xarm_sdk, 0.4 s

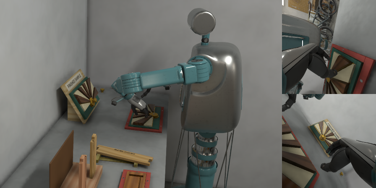R 461 -170 863, 47 9 -88, 75 48 45, 41, tips 15 19 124, 24 75 125, 6 75 125. L 369 73 833, -5 -51 -86, 99 -12 1, 26, tips 15 -18 124, 15 -75 126, 7 -44 74. Base. Camera -53 1629 1529, 25 -91 -34, -95 -29 7
right.set_servo_cartesian([461.4, -170.2, 862.6, 152.7, 9.2, 117.8])
right.set_gripper_position(365)
right.move_thumb(15.5, 18.9, 124.4)
right.move_index(23.9, 75.3, 125.4)
right.move_middle(6.5, 74.9, 125.1)
left.set_servo_cartesian([369.1, 73.5, 833.1, 179.3, 31.1, 82.8])
left.set_gripper_position(231)
left.move_thumb(15.2, -18.4, 124.4)
left.move_index(15.3, -75.1, 125.6)
left.move_middle(6.6, -43.7, 74.2)
base.move(0.0, 0.0, 0.0)

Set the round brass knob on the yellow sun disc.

right.set_servo_cartesian([461.4, -170.0, 862.6, 152.7, 9.3, 117.8])
right.set_gripper_position(358)
right.move_thumb(15.4, 19.2, 124.4)
right.move_index(23.8, 74.8, 124.6)
right.move_middle(6.2, 75.2, 125.1)
left.set_servo_cartesian([369.3, 74.4, 833.1, 179.3, 31.1, 82.8])
left.move_thumb(15.2, -18.1, 124.4)
left.move_index(15.3, -74.9, 125.6)
left.move_middle(6.6, -43.8, 73.6)
base.move(2.1, -16.3, 10.9)
